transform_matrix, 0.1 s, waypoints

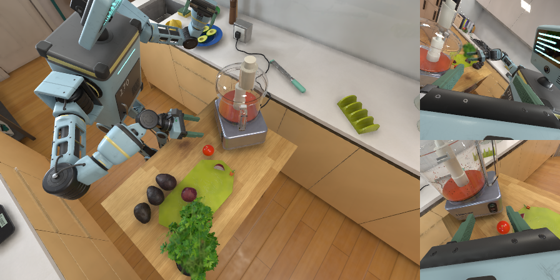R 517 -197 1094, 76 38 -53, 45 -89 0, 70. L 420 215 1299, 1 -99 -10, -92 -5 40, 110. Base. Camera 713 -628 1773, -17 48 -86, 97 25 -5
right matrix: 0.470 0.453 0.758 0.517 0.242 -0.891 0.383 -0.197 0.849 0.003 -0.528 1.094; gripper: 0.070
left matrix: 0.403 -0.915 0.015 0.420 -0.086 -0.054 -0.995 0.215 0.911 0.400 -0.100 1.299; gripper: 0.110
base: 0.000 0.000 0.000

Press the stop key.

done
